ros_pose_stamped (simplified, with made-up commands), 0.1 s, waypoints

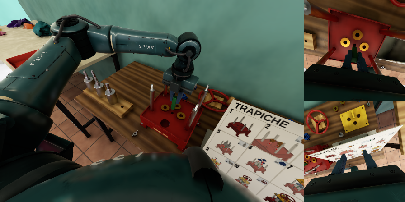R 334 -343 344, 23 -9 -97, -34 -94 0, 50. L 433 41 200, 0 1 -100, -26 -97 -1, 16. Base. Head 19 47. Camera 104 27 533, 64 23 -74, 33 -94 0
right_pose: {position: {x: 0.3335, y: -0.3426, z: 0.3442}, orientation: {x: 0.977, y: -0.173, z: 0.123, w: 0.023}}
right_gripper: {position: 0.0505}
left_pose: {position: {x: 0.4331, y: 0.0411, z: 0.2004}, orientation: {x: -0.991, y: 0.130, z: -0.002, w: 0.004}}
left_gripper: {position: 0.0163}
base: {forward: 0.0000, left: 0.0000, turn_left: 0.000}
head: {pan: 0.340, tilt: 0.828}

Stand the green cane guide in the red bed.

right_pose: {position: {x: 0.3338, y: -0.3423, z: 0.3438}, orientation: {x: 0.977, y: -0.175, z: 0.121, w: 0.021}}
left_pose: {position: {x: 0.4330, y: 0.0410, z: 0.1973}, orientation: {x: -0.992, y: 0.130, z: -0.002, w: 0.004}}
left_gripper: {position: 0.0000}
